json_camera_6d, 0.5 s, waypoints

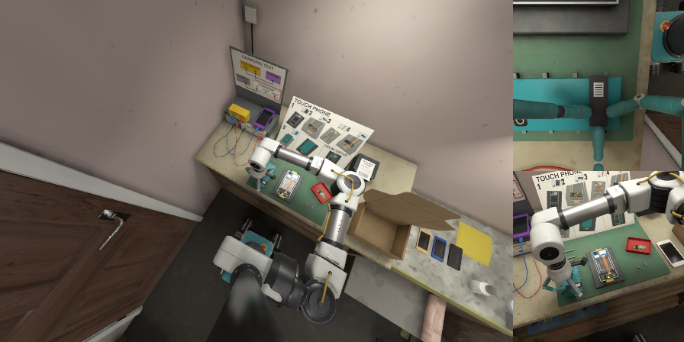R 11 55 997, 0 36 93, -87 46 -18, 22, tips 0 -17 167, 16 9 167, -15 9 167. Camera 1755, 0 -36 -93
{"arm": {"position": [0.011, 0.055, 0.997], "rotation": [0.497, 0.810, -0.311, -0.868, 0.464, -0.180], "gripper": 0.022, "thumb": [0.000, -0.017, 0.167], "index": [0.016, 0.009, 0.167], "middle": [-0.015, 0.009, 0.167]}}

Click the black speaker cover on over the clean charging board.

{"arm": {"position": [0.079, 0.083, 0.956], "rotation": [0.505, 0.806, -0.308, -0.863, 0.470, -0.183], "gripper": 0.007, "thumb": [0.000, -0.014, 0.166], "index": [0.011, 0.006, 0.165], "middle": [-0.012, 0.007, 0.166]}}
